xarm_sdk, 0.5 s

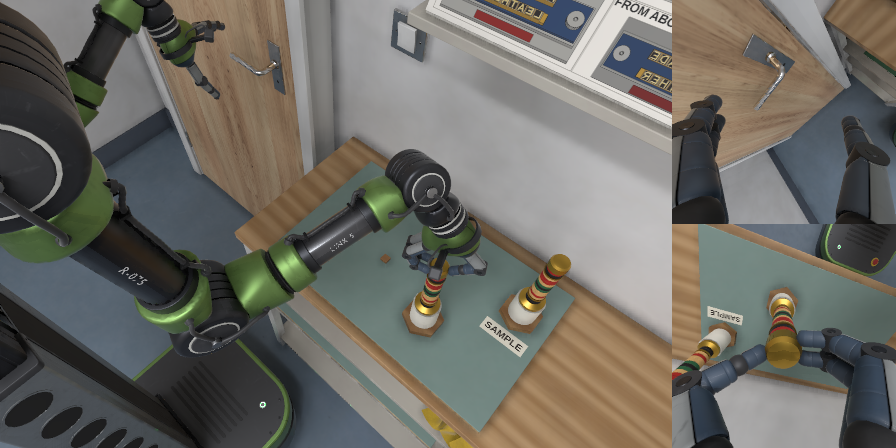R 481 -406 1036, 0 1 -100, -38 92 1, 27, tips 0 -24 127, 12 20 129, -12 20 129. L 530 258 1118, 64 10 -76, -61 -53 -59, 126, tips 0 75 145, 12 -74 147, -12 -74 147. Base. Camera 80 -552 1775, 39 39 -83, 68 -73 -2
right.set_servo_cartesian([481.5, -405.8, 1036.0, 179.2, 0.0, -157.5])
right.set_gripper_position(181)
right.move_thumb(0.0, -23.7, 126.9)
right.move_index(11.5, 20.3, 129.3)
right.move_middle(-11.5, 20.1, 129.5)
left.set_servo_cartesian([529.8, 258.4, 1117.6, -142.2, -16.3, -61.3])
left.set_gripper_position(850)
left.move_thumb(0.0, 75.2, 145.4)
left.move_index(11.5, -74.1, 146.5)
left.move_middle(-11.5, -74.1, 146.5)
base.move(0.0, 0.0, 0.0)

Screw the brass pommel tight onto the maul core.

right.set_servo_cartesian([482.7, -407.2, 1036.1, 180.1, -0.1, -207.4])
right.set_gripper_position(82)
right.move_thumb(0.0, -16.1, 124.1)
right.move_index(11.5, 14.0, 126.9)
right.move_middle(-11.5, 13.7, 127.1)
left.set_servo_cartesian([530.2, 258.3, 1117.3, -142.2, -16.3, -61.3])
base.move(0.1, 0.0, 0.0)
